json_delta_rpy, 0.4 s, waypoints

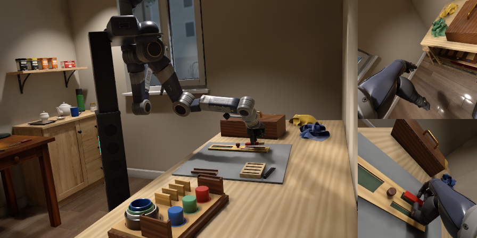R 517 -311 32, 10 -2 -99, 69 72 6, 6, tips 18 32 106, 18 61 108, 6 45 63, -10 42 56, -22 42 51. L 306 334 264, 0 0 -100, -97 -25 0, 96, tips 15 12 123, 21 -106 124, 4 -106 125, -13 -107 122, -28 -104 102. Base. Camera -220 -1501 432, 29 94 -18, 95 -31 -9

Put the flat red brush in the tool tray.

{"right": {"position": {"x": -0.6, "y": -1.2, "z": -8.6}, "rotation": {"roll": 0.4, "pitch": 0.5, "yaw": -0.2}, "grip": 0.00, "thumb": {"thumb_x": -0.2, "thumb_y": 3.7, "thumb_z": -2.5}, "index": {"index_x": 1.0, "index_y": -5.9, "index_z": -2.8}, "middle": {"middle_x": 0.0, "middle_y": -0.4, "middle_z": 0.2}, "ring": {"ring_x": -0.2, "ring_y": 0.2, "ring_z": -0.1}, "little": {"little_x": 0.4, "little_y": 0.0, "little_z": -0.1}}, "left": {"position": {"x": -0.2, "y": 0.0, "z": 0.1}}}
